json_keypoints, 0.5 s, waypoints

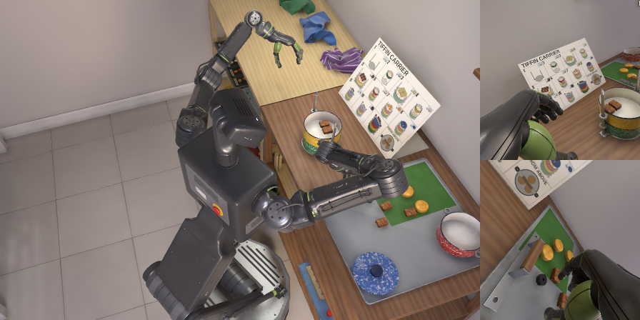R 419 -241 914, -8 -35 -93, 89 -44 9, 31, tips 15 15 124, 15 78 126, 7 44 74, -10 40 66, -21 39 60. L 587 280 1069, -14 -44 -89, -77 62 -18, 60, tips 15 -9 125, 21 -85 125, 4 -84 125, -12 -85 122, -27 -87 109. Base. Camera -470 -662 2286, 38 47 -80, 74 -67 -4
{"right": {"points": [427.8, -199.4, 1026.4, 395.9, -230.3, 912.0, 441.1, -252.6, 916.7], "thumb": [14.9, 15.2, 124.5], "index": [15.1, 78.0, 125.5], "middle": [6.6, 43.7, 74.3], "ring": [-9.7, 40.2, 65.7], "little": [-21.2, 39.0, 59.5]}, "left": {"points": [603.3, 332.3, 1175.4, 556.0, 304.6, 1061.4, 617.5, 255.1, 1076.2], "thumb": [15.1, -9.3, 124.5], "index": [20.9, -84.8, 125.4], "middle": [4.1, -84.4, 125.4], "ring": [-12.4, -85.1, 121.6], "little": [-27.2, -86.6, 109.4]}, "base": [0.0, 0.0, 0.000]}

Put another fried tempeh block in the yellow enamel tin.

{"right": {"points": [471.1, -294.8, 1014.4, 444.2, -329.4, 899.9, 491.9, -344.5, 904.3], "thumb": [15.0, 15.3, 124.5], "index": [15.2, 78.0, 125.5], "middle": [6.6, 43.6, 74.4], "ring": [-9.7, 40.2, 65.8], "little": [-20.7, 39.1, 59.8]}, "left": {"points": [603.6, 331.0, 1175.7, 556.2, 303.3, 1061.6, 617.7, 253.8, 1076.4], "thumb": [14.8, -9.3, 124.5], "index": [20.9, -85.2, 125.1], "middle": [4.1, -84.6, 125.3], "ring": [-12.5, -85.5, 121.6], "little": [-27.2, -86.4, 109.5]}, "base": [0.0, -0.2, 0.000]}
